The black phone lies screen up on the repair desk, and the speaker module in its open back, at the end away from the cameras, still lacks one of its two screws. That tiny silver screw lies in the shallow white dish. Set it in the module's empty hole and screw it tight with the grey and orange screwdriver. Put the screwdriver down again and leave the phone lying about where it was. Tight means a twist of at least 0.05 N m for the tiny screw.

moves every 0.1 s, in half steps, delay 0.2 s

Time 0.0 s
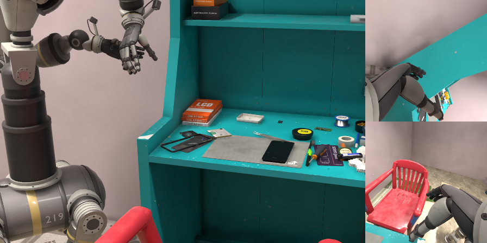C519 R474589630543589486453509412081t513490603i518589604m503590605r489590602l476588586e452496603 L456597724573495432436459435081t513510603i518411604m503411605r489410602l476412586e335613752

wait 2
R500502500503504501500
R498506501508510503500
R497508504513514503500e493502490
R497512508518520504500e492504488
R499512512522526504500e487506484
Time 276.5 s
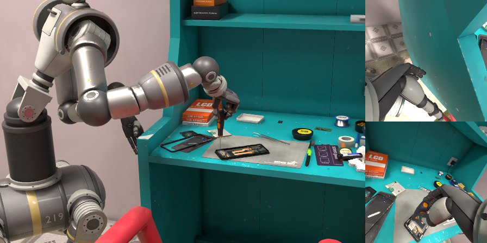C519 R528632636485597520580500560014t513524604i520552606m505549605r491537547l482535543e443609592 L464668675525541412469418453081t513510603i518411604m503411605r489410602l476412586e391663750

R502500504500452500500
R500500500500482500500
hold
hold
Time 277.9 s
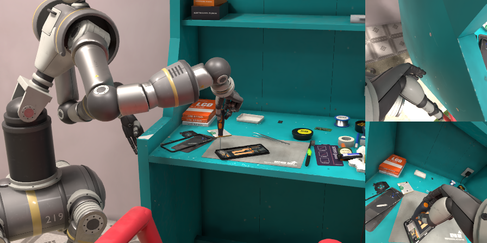C519 R528632636482597518570499572014t512524604i520552606m505550605r491537547l482535543e448607592 L464668675525541412469418453081t513510603i518411604m503411605r489410602l476412586e391663750

R495506496501564502500
R494506496498564501500
R494506496498564501500
R495506498500564500500
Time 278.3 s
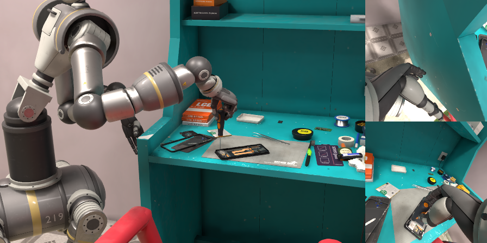C519 R528632635494597524596500527014t511525604i520552606m505550605r491537547l482535543e437612593 L464668675525541412469418453081t513510603i518411604m503411605r489410602l476412586e391663750

R493506499500564500500t505510498
R493506499501564502500e498504501
R494506501501564502500
R494506501500564500500
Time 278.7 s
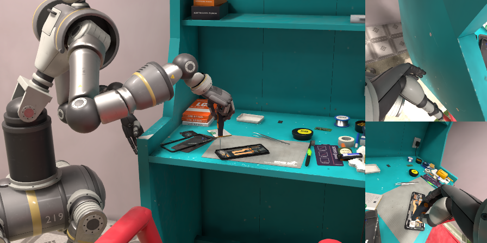C519 R527632635505597524598500480014t512524604i520552606m505550605r491537547l482535543e434614593 L464668675525541412469418453081t513510603i518411604m503411605r489410602l476412586e391663750

R495506503500564500500
R495506503500560500500
R496506502500538500500e531482500
hold
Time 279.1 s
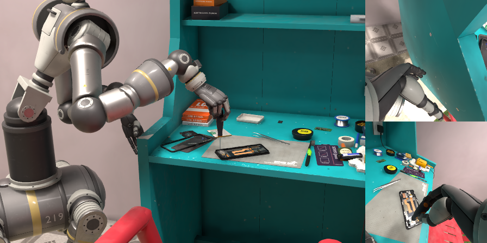C519 R526632635515597521582500443014t512524604i520552606m505550605r491537547l482535543e439614594 L464668675525541412469418453081t513510603i518411604m503411605r489410602l476412586e391663750

hold
R500506500501502502500
hold
hold
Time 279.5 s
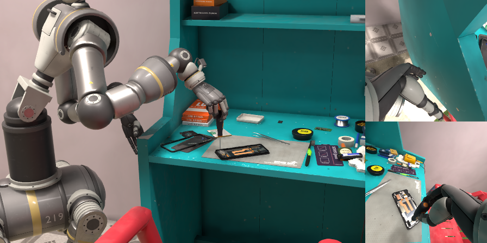C519 R526632635519597518571499430014t512524604i520552606m505550605r491537547l482535543e442612593 L464668675525541412469418453081t513510603i518411604m503411605r489410602l476412586e391663750

R500502500
R500500500498494501500
R504500498498466501500
R505502497501434502500
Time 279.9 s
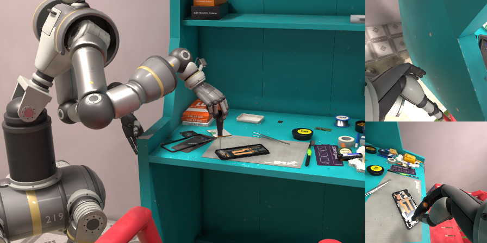C519 R526632635518597518571500429014t512524604i520552606m505550605r491537547l482535543e443612593 L464668675525541412469418453081t513510603i518411604m503411605r489410602l476412586e391663750

R507502496500420500500m501500500
R508502498499416498500
R507502501500416500500
R507502501500416500500t501512497
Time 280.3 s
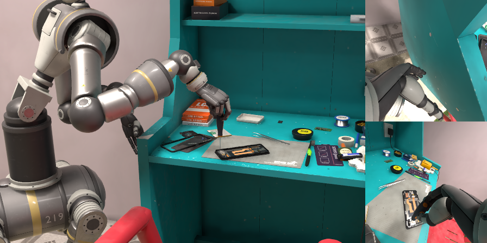C519 R527632635507597524596500471014t514524605i520552606m505549605r491537547l482535543e435614593 L464668675525541412469418453081t513510603i518411604m503411605r489410602l476412586e391663750

R508502503500416500500
R508500503500416500500
R507502505500416500500
R505502506499416498500
